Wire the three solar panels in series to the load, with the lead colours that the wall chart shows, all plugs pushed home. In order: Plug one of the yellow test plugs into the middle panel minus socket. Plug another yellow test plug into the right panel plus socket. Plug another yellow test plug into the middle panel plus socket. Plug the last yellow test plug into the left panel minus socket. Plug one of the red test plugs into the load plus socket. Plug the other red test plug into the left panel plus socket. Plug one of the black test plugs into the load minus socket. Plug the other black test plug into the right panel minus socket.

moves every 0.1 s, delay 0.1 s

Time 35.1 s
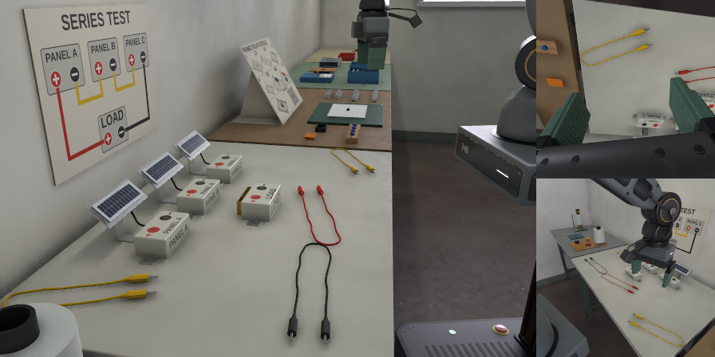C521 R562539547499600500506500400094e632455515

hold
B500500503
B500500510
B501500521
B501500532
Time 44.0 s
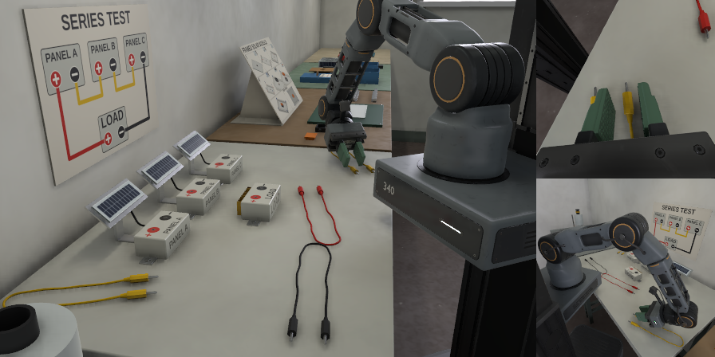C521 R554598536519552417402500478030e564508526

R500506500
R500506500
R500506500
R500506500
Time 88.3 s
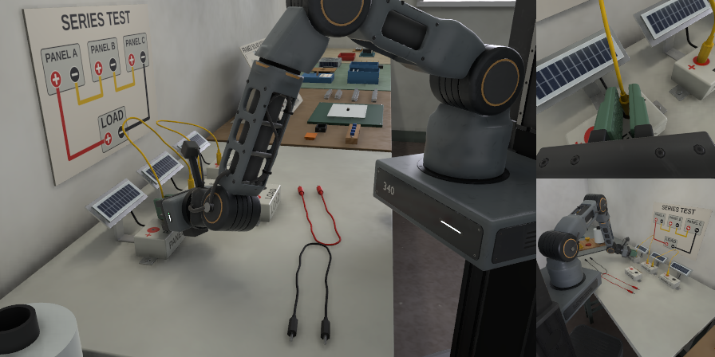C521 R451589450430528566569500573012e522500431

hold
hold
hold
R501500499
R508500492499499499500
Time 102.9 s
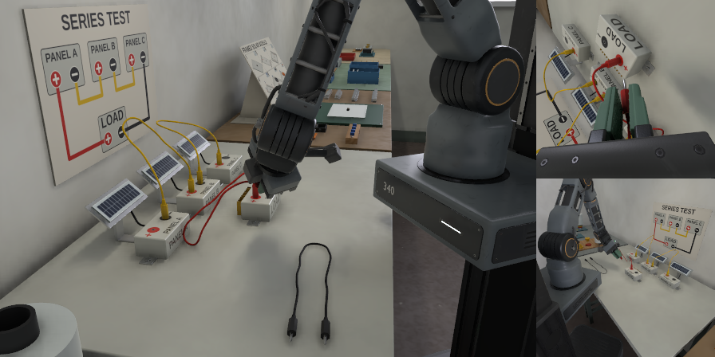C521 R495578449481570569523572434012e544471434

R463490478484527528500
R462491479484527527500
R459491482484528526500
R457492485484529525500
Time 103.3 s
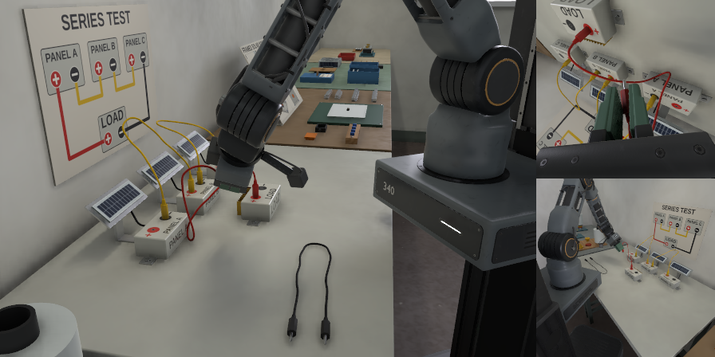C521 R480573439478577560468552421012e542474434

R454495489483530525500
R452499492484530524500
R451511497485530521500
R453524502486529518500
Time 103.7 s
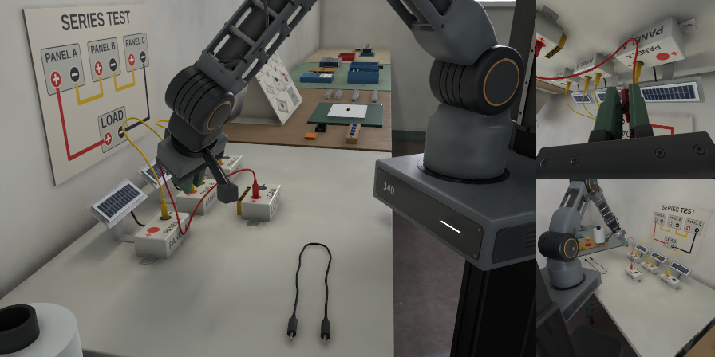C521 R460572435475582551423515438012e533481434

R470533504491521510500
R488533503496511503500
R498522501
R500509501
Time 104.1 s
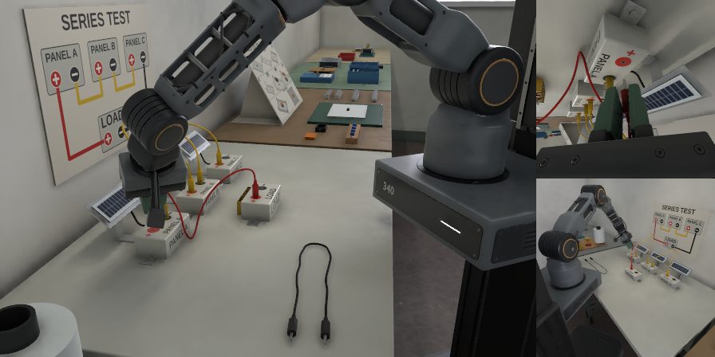C521 R450584435478585548409500459012e525493434

hold
hold
hold
hold
R500502499
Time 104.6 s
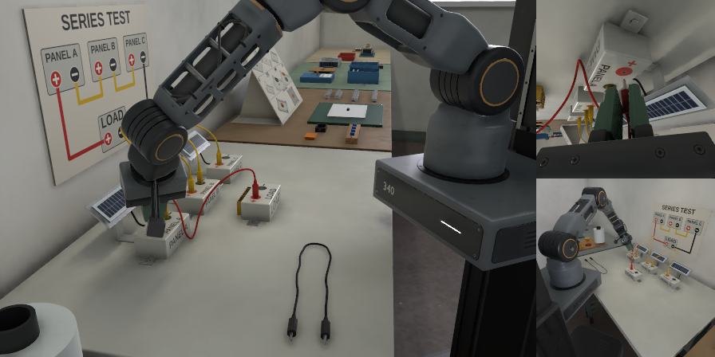C521 R450585436478585548409500459012e525493434

R500505499
R500506499
R500506499
R500506500
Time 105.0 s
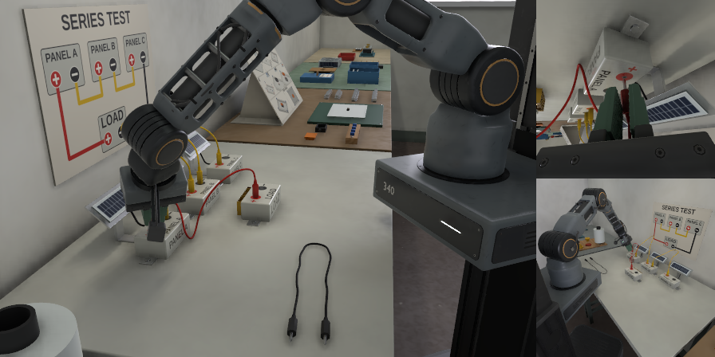C521 R450587435478585548409500459012e524494434

R500506500
R500507501
R500507501
R500508501
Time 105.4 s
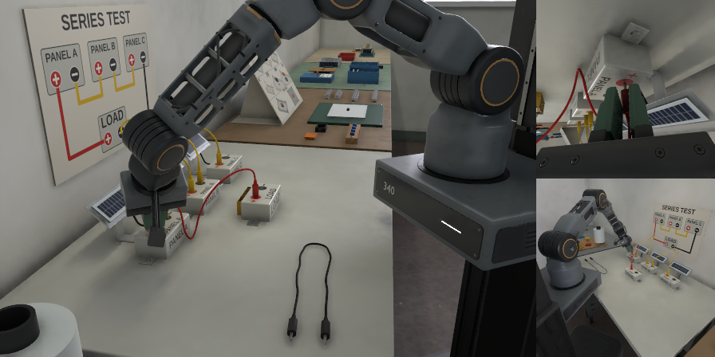C521 R450589435478585548409499458012e523495433

R500508501
R500509501
R500511501
R500512501
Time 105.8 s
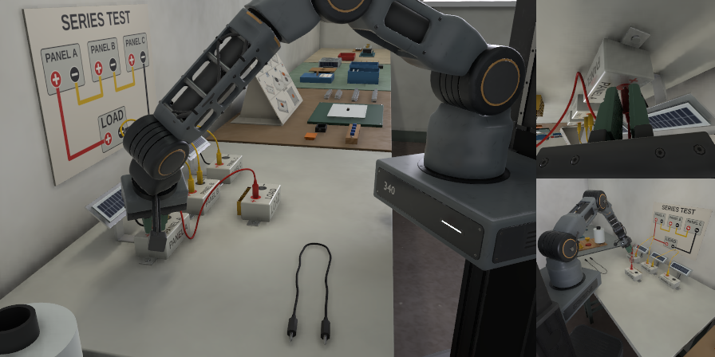C521 R450590435477585548409499459012e523496433

R500514501
R499501500500500500500
R500501501499500499500
hold
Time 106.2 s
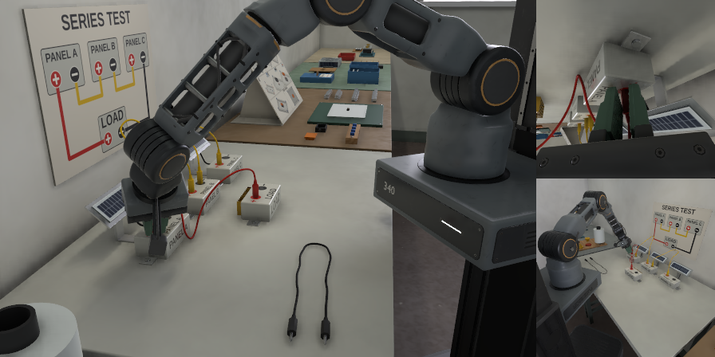C521 R450591435478585549409500459012e523497433

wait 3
R500501501500500500511
R500501501500500499500
hold
hold
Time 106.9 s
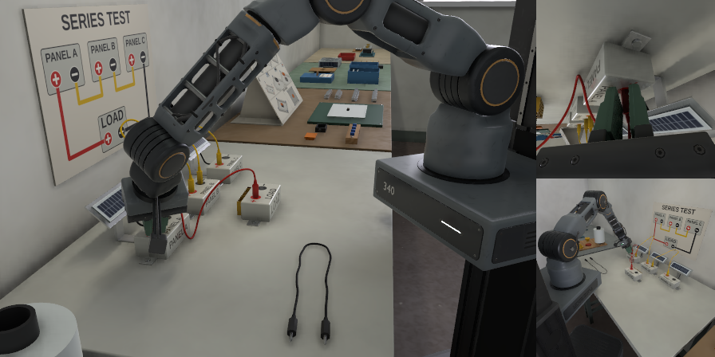C521 R450591435478585548409500459020e523497433

R500499500500500500507
R503494493500499500500
R509485483499496501500
R517481473498488496500
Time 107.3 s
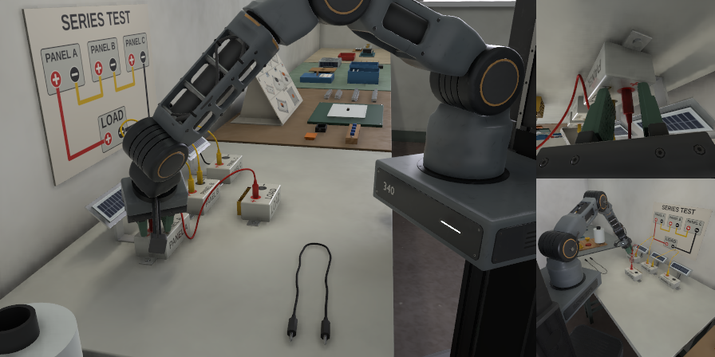C521 R450590433478585548409500458030e525494432

R524485469495478488500
R527493470493471482500
R528498472491467481500
R527501475490466482500
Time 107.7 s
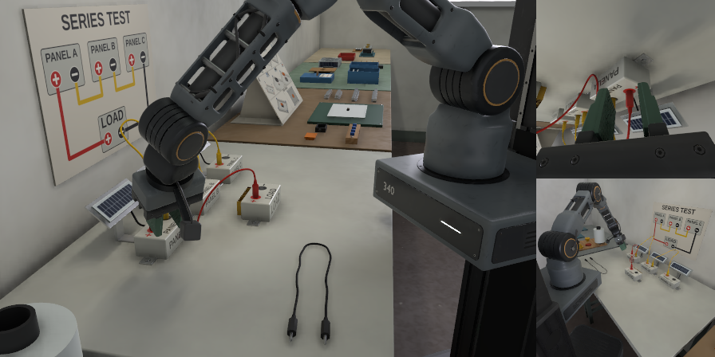C521 R461585421480592534429510430030e531485431

R526503476490465484500
R526504477489464487500
R525504478488463489500
R525504479488462492500
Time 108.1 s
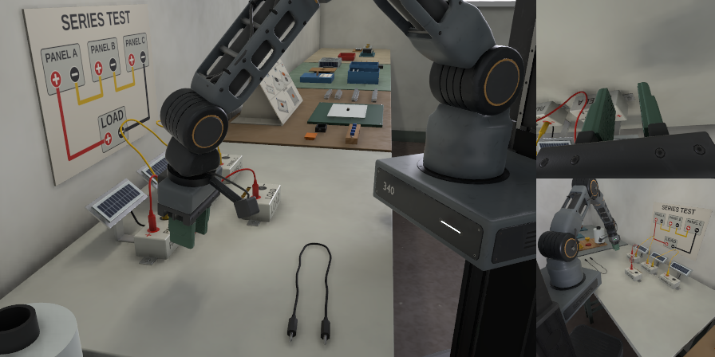C521 R472586412488598512475509404030e535480432

R525505478488461495500
R525505478489461498500
R524505479490462500500
R524506479490462502500
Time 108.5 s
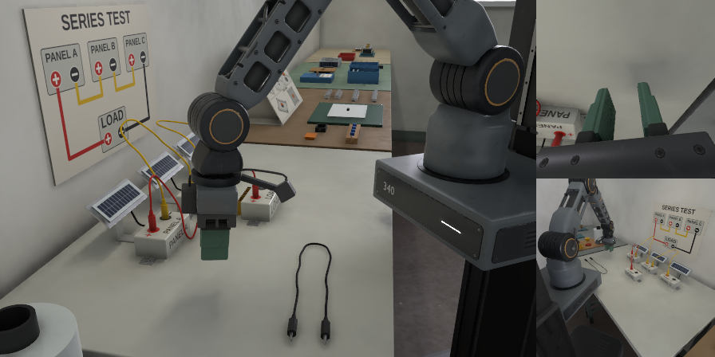C521 R482588403492599491530494405030e538477432

R526506478491461505500
R527507478492461507500
R528508478494461509500
R528509477496462510500
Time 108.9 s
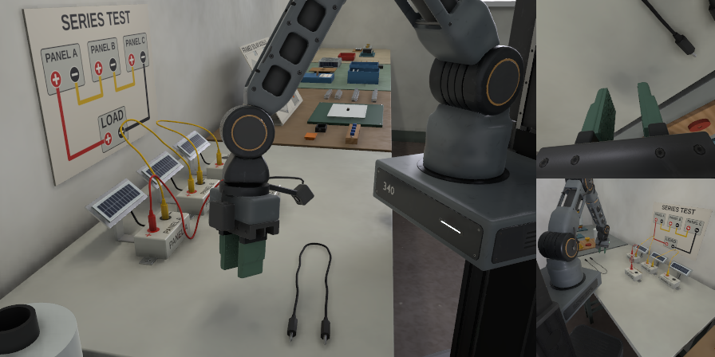C521 R493591394494597476576489436030e541475430

R530511476497462511500
R529512479499469508500
R525514483500478505500
R515510489500487502500
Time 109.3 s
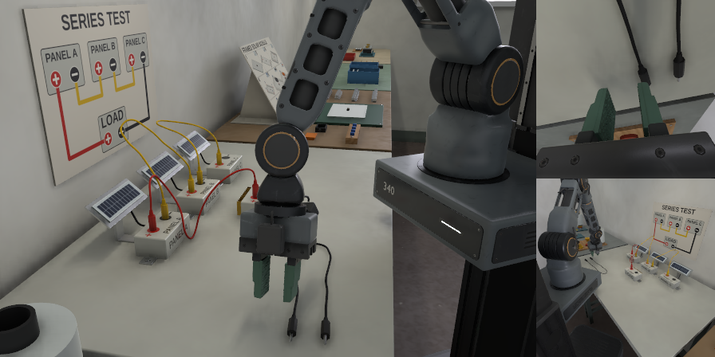C521 R505595385494596471598499479030e544476424

R507505495
hold
hold
R500501500
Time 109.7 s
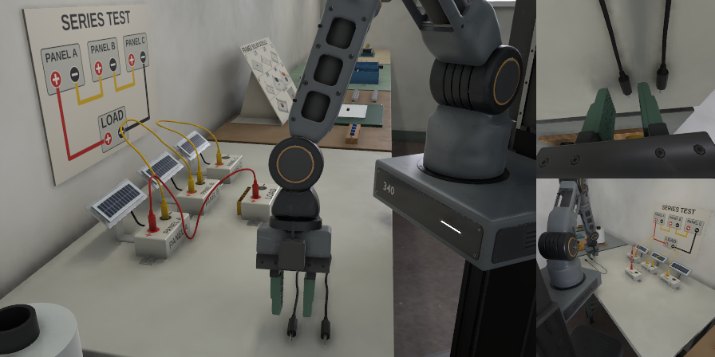C521 R508597383496595471599500486030e544477423

R500508501
R500515501
R499516501500499500500
R499513501
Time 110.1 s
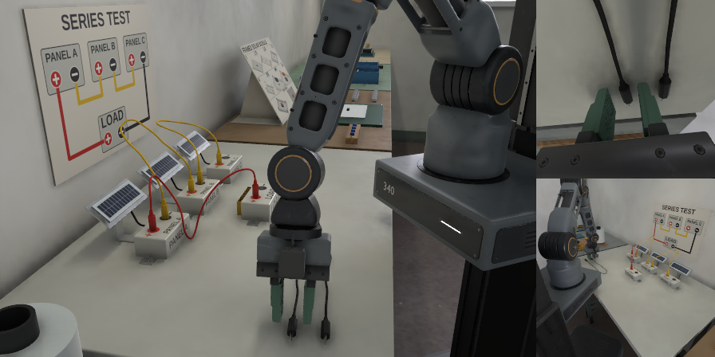C521 R508602383496596471599500487030e542480421

R500507500500500500500
hold
R500504500501500499470
hold
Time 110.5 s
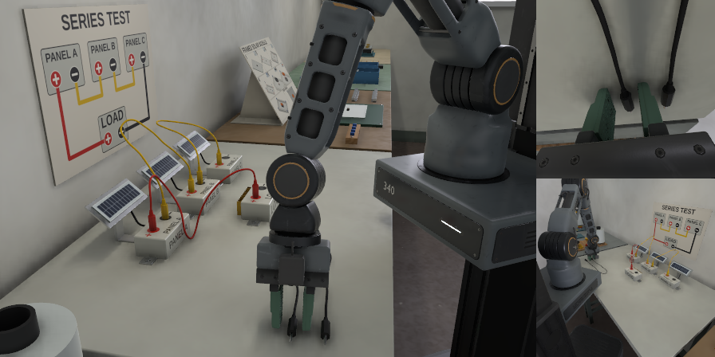C521 R508603383496596471599501487030e541481421

hold
hold
hold
hold
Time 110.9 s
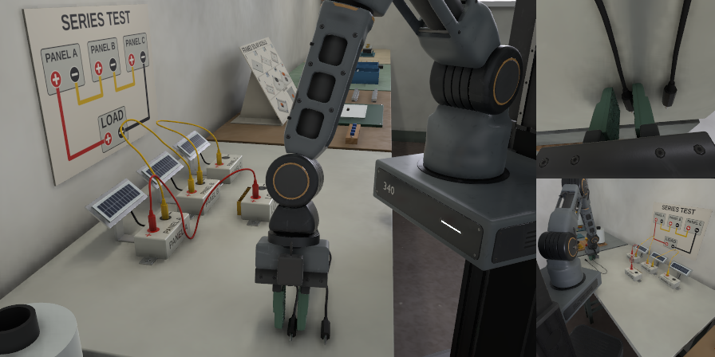C521 R508603383496596471599501487013e541481421

hold
hold
hold
hold
R501487505498503500500
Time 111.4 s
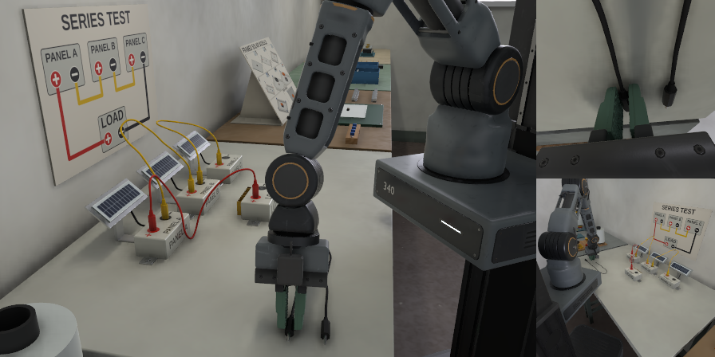C521 R508603383496596471599500487011e541481421

R501471513497508499500
R502459526495518494500
R505459537493528488500
R505466541492533484500
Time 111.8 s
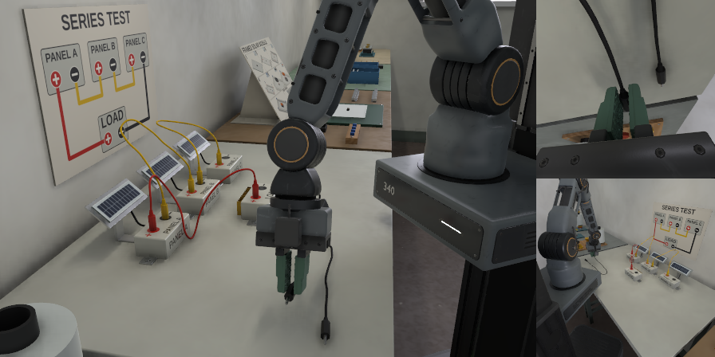C521 R509589393496594466593491464011e548470432

R505471542492535482500
R505476540492534482500
R505479538492534482500
R504482537492534482500
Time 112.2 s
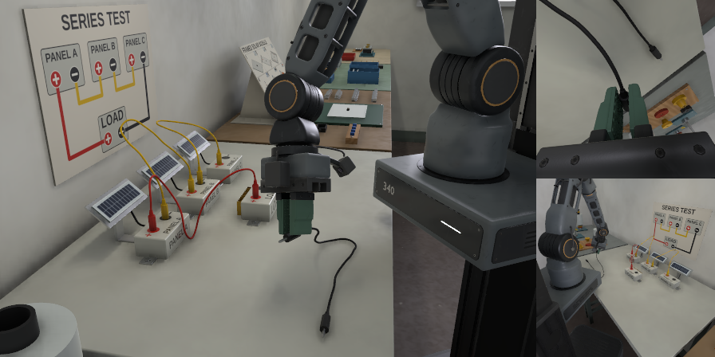C521 R511578410499590455560465428011e554463445

R503484536491534481500
R502485535490534481500
R501486535490533481500
R501487534490532482500
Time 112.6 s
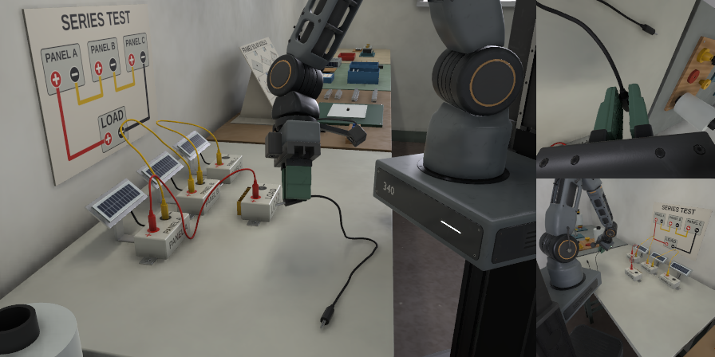C521 R511572425498583444508444418011e558460455

R501488533489532482500
R500488533488533481500
R500489534487532481500
R499490535486531482500
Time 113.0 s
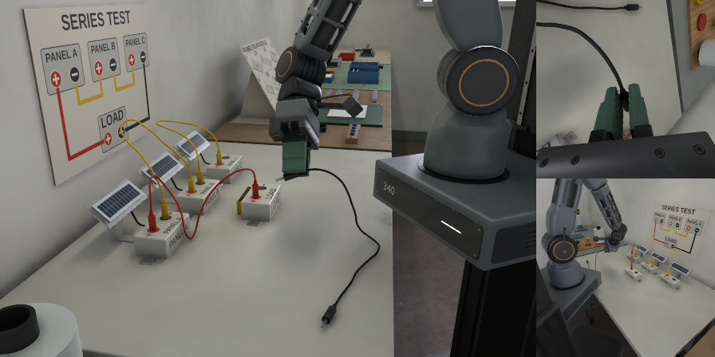C521 R511567439490573433456436437011e561459463

R498491536485531482500
R497492537483531482500
R497493538482530482500
R495495540481529482500
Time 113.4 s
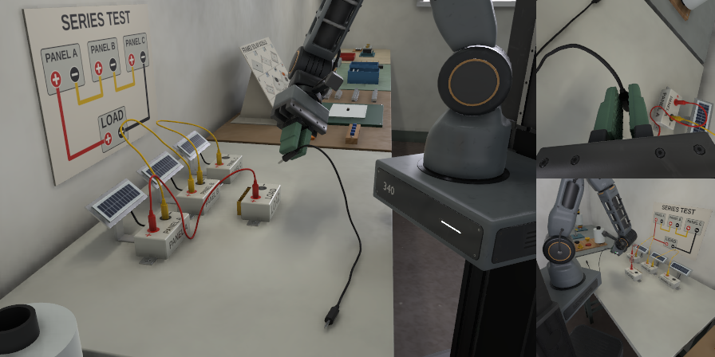C521 R510563454476560424420443481011e560461472

R494497542480528482500
R492503545478527482500
R490510545476524483500
R488524540474520482500
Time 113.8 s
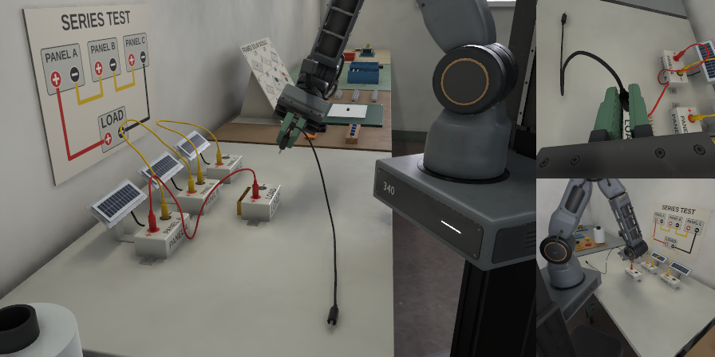C521 R507564473459544420410468529011e556468486

R488536531474515482500
R491539517480509485500
R496534507488504491500
R499520500496501496500
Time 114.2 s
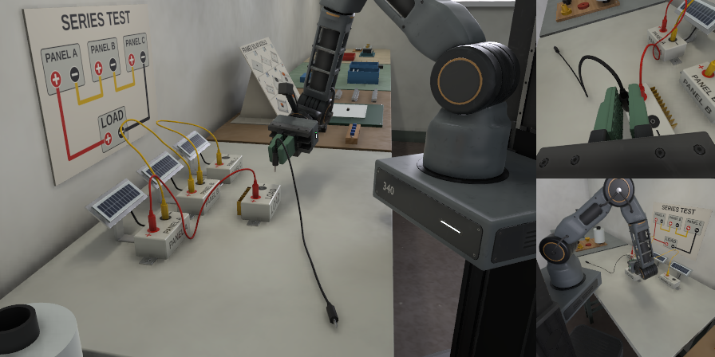C521 R503578481455529416412499547011e546485502

R500508499
hold
R500500500500500500500
hold
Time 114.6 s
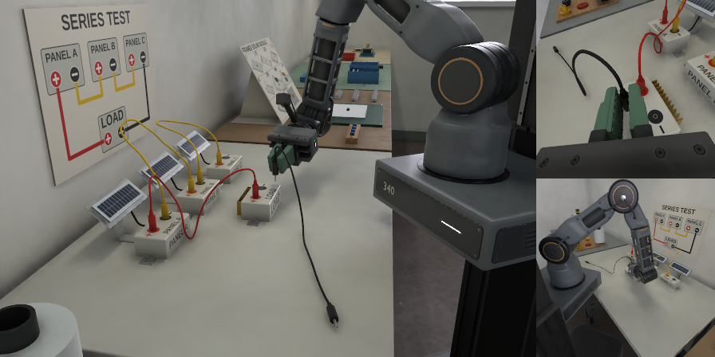C521 R503580481455529416412500547011e545487503

R498500501
R491502505
R484504509
R483508510
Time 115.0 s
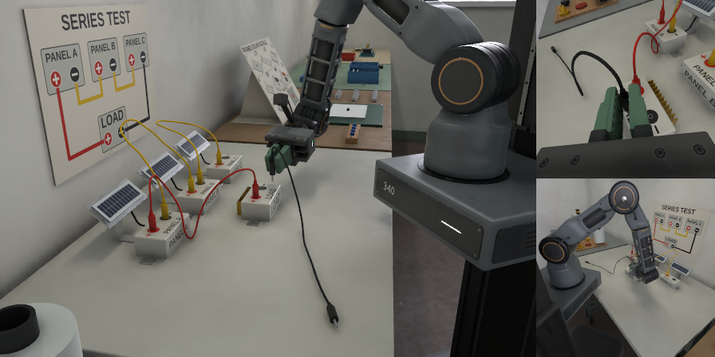C521 R500581483455529416412500547011e544489503

R486510508
R492507505
hold
hold
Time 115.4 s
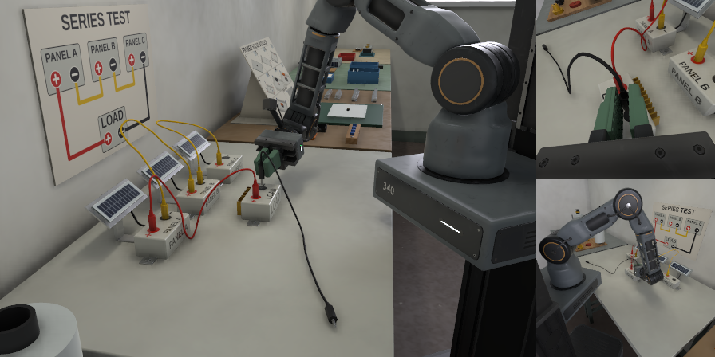C521 R496584486455529416412500547011e542492504

hold
R500501500
R500502500
R500503499
R500504499
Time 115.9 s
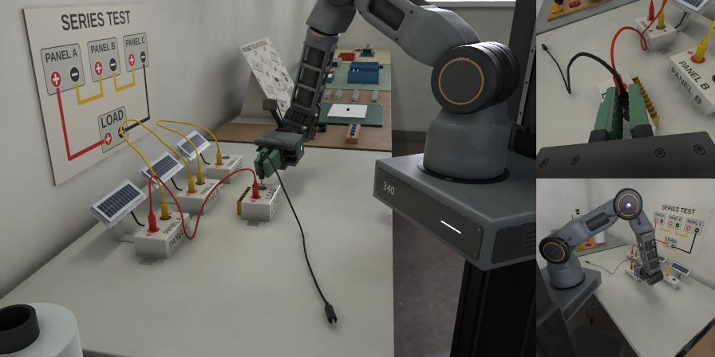C521 R496584486455529416412500547011e542493505

R501506499
R501506500
R500506501
R500507500
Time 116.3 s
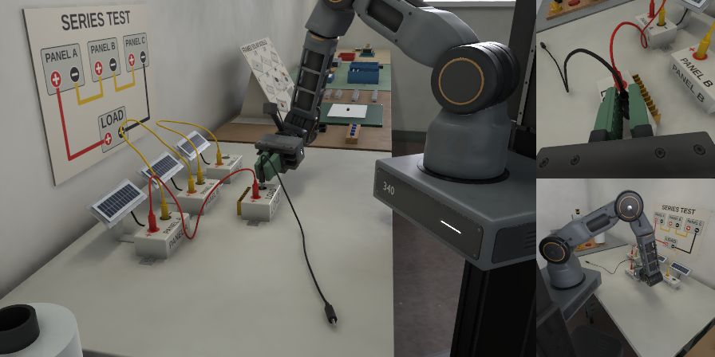C521 R496586485454529416412500547011e541495505

R500507500
R500508500
R501507500
R501508499
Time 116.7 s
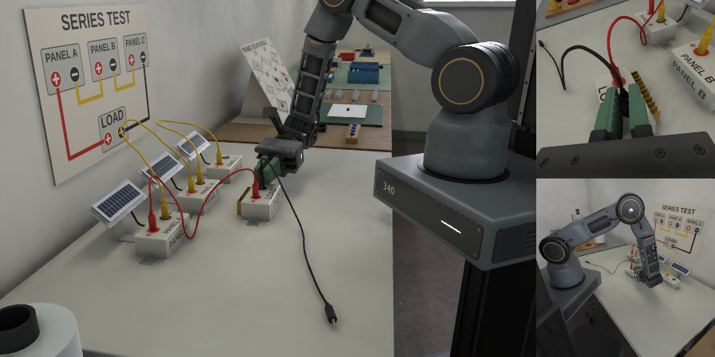C521 R496588486455528415412500547011e540496506

R500510499
R500512499
R500511499
R500500500501500499500
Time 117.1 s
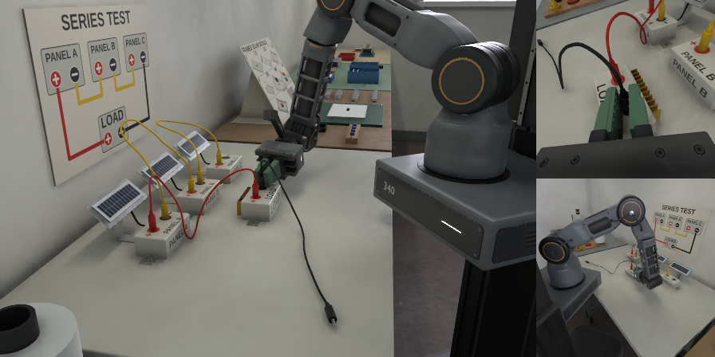C521 R496590486454527415412499547011e540498507

R500500500
hold
hold
hold
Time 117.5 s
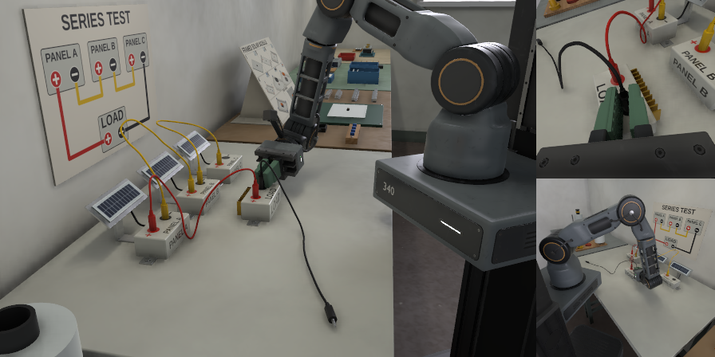C521 R496590485454528416412500547011e540497506

hold
R501500500501500499512
hold
hold
hold
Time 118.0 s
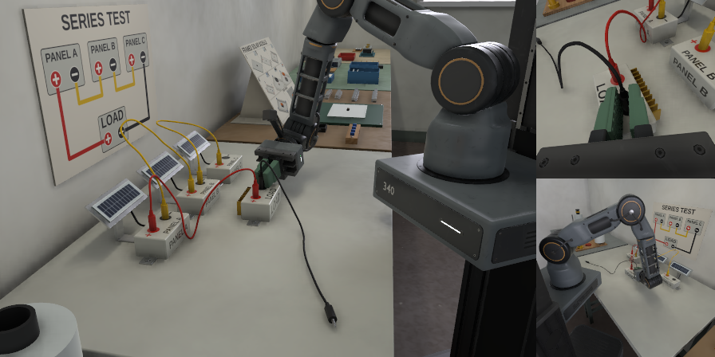C521 R496590485455529416412500547011e540497506

hold
hold
R503499505
R508498515
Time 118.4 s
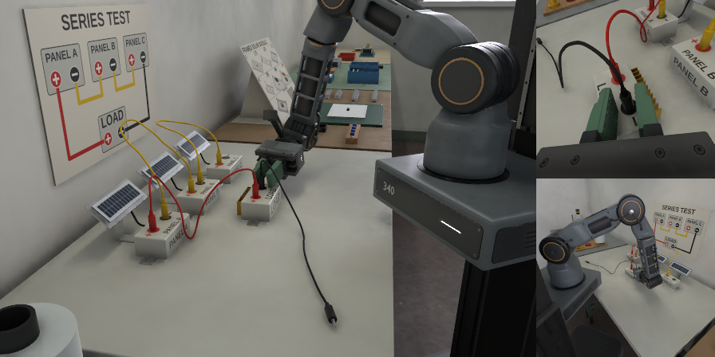C521 R496590486455529416412500547023e540497507

R512496522
R511491520
R508481514
R504468509
